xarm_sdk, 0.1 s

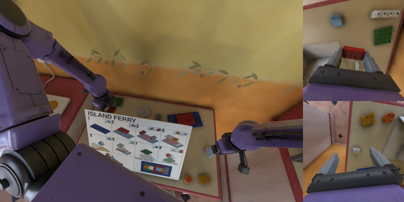R 396 -161 113, 0 0 -100, -56 83 0, 94. L 354 410 88, -1 -6 -100, 100 -5 -1, 63. Base. Camera 114 33 739, 50 26 -82, 46 -89 0
right.set_servo_cartesian([396.4, -160.6, 112.5, 179.8, 0.2, -145.7])
right.set_gripper_position(850)
left.set_servo_cartesian([354.5, 409.9, 87.9, -179.4, 3.7, 87.1])
left.set_gripper_position(566)
base.move(0.0, 0.0, 0.0)

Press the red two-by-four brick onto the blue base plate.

right.set_servo_cartesian([396.1, -160.3, 112.5, 179.8, 0.2, -145.7])
left.set_servo_cartesian([388.5, 350.2, 93.0, -179.9, 4.0, 94.6])
left.set_gripper_position(472)
